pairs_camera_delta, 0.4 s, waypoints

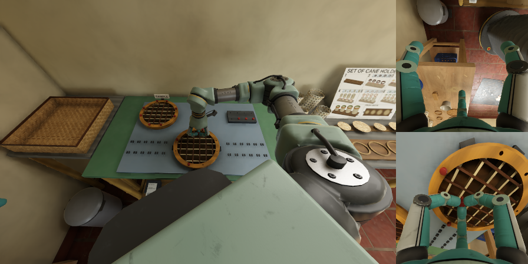R 2 11 708, 0 60 80, -2 80 -60, 7, tips 0 -12 132, 10 6 132, -10 6 131. L -515 189 266, 0 61 80, 86 -40 31, 142, tips 0 82 147, 71 -41 147, -71 -41 147. Base. Head -30 53. Camera 644, 0 -60 -80

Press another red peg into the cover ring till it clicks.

R: position x=-105 y=+62 z=-44 rotation rx=-0.2 ry=+0.0 rz=-0.2 grip=-7 thumb thumb_x=+0 thumb_y=+10 thumb_z=-7 index index_x=-14 index_y=-8 index_z=-12 middle middle_x=+13 middle_y=-8 middle_z=-11 | L: position x=-1 y=+0 z=+0 rotation rx=+0.1 ry=+0.0 rz=+0.0 | base forward=+0 left=+0 turn_left=+0.0
